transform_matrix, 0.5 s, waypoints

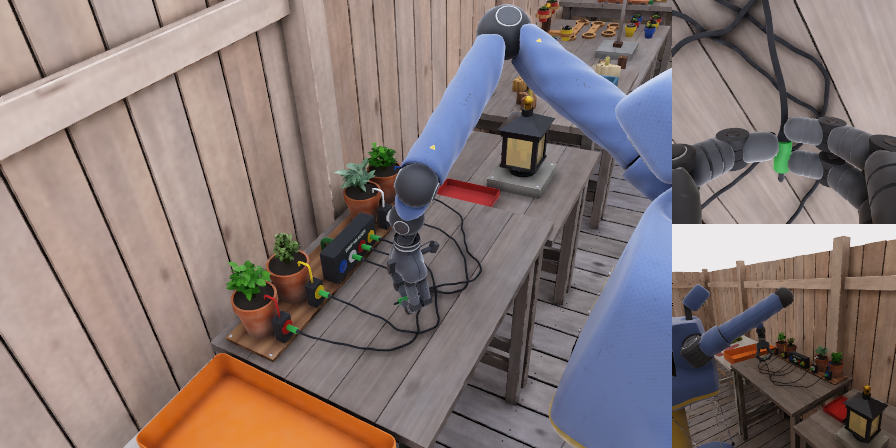R 570 99 932, 7 -3 -100, -93 35 -8, 4, tips 0 -15 157, 15 9 160, -15 14 160. Base. Camera -112 859 1913, 63 -52 -58, -70 -71 -12
matrix: -0.352 -0.933 0.070 0.570 -0.936 0.350 -0.030 0.099 0.004 -0.076 -0.997 0.932; gripper: 0.004; thumb: 0.000 -0.015 0.157; index: 0.015 0.009 0.160; middle: -0.015 0.014 0.160
base: 0.000 0.000 0.000

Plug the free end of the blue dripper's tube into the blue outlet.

matrix: -0.824 -0.560 0.085 0.704 -0.567 0.814 -0.124 0.070 0.001 -0.151 -0.989 0.923; gripper: 0.000; thumb: 0.000 0.009 0.139; index: 0.015 -0.013 0.145; middle: -0.015 -0.008 0.146
